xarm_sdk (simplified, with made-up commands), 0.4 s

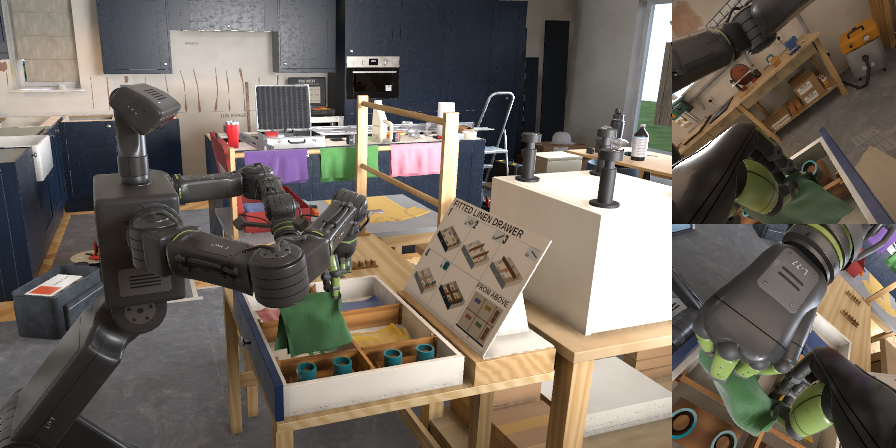R 409 -226 199, -1 -20 -98, 7 98 -20, 0, tips 16 32 123, 24 46 124, 4 45 124, -10 43 56, -22 42 51. L 312 -218 199, -2 -24 -97, 6 97 -24, 0, tips 15 -31 124, 24 -45 124, 4 -44 124, -10 -43 56, -22 -41 51. Base. Camera -47 -1365 717, 36 89 -28, 93 -38 0
right.set_servo_cartesian([409.0, -226.2, 199.1, -168.3, 0.2, 175.9])
right.set_gripper_position(0)
right.move_thumb(15.5, 32.3, 123.4)
right.move_index(23.9, 45.8, 124.1)
right.move_middle(4.3, 45.0, 124.3)
right.move_ring(-10.2, 43.2, 56.0)
right.move_little(-22.0, 42.1, 50.6)
left.set_servo_cartesian([312.0, -218.4, 198.6, -166.1, -0.1, 176.4])
left.set_gripper_position(0)
left.move_thumb(15.5, -30.6, 123.6)
left.move_index(23.9, -45.3, 124.0)
left.move_middle(3.8, -44.1, 123.6)
left.move_ring(-10.4, -43.3, 55.6)
left.move_little(-21.8, -41.4, 50.7)
base.move(0.0, 0.0, 0.0)

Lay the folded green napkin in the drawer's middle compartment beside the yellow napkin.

right.set_servo_cartesian([409.9, -244.4, 180.9, -167.5, 0.3, 175.9])
right.move_thumb(16.6, 49.8, 117.6)
right.move_index(20.8, 38.4, 120.6)
right.move_middle(4.8, 37.4, 120.4)
right.move_ring(-10.6, 42.5, 56.0)
right.move_little(-21.6, 42.1, 50.6)
left.set_servo_cartesian([313.3, -236.4, 179.7, -165.3, 0.0, 176.4])
left.move_thumb(17.3, -49.0, 117.6)
left.move_index(20.4, -37.2, 120.7)
left.move_middle(5.0, -37.6, 119.9)
left.move_ring(-10.6, -42.9, 55.6)
left.move_little(-21.0, -40.5, 51.4)
base.move(-0.1, -0.1, 0.0)
